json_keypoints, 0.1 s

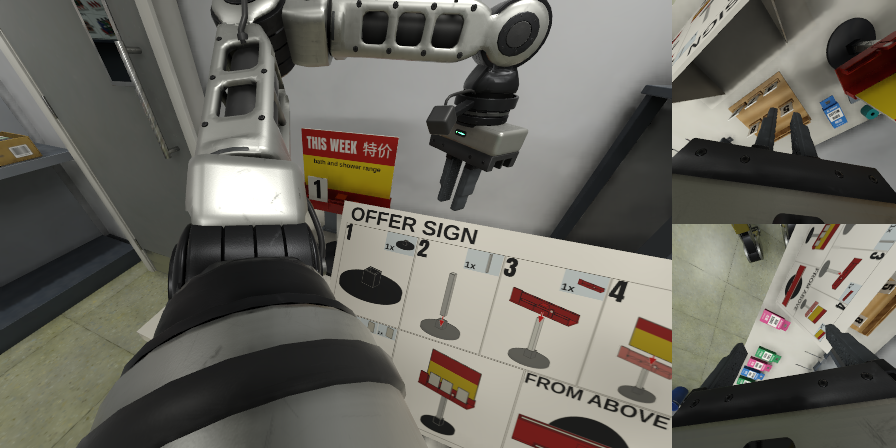R 403 10 355, 0 0 -100, 0 100 0, 110. L 362 338 245, 2 3 -100, -3 100 3, 20. Base. Head 71 36. Camera 69 83 434, 27 77 -58, 94 -33 0
{"right": {"points": [403.3, 9.8, 474.7, 403.4, -55.4, 354.8, 403.4, 74.6, 354.6]}, "left": {"points": [359.3, 334.6, 364.6, 361.2, 357.6, 245.1, 362.4, 317.7, 244.1]}, "base": [0.0, 0.0, 0.000], "head": [1.231, 0.621]}

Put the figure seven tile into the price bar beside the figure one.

{"right": {"points": [403.5, 9.9, 474.6, 403.5, -55.3, 354.7, 403.5, 74.7, 354.5]}, "left": {"points": [388.4, 309.2, 333.5, 396.1, 329.8, 213.8, 385.9, 291.2, 213.2]}}
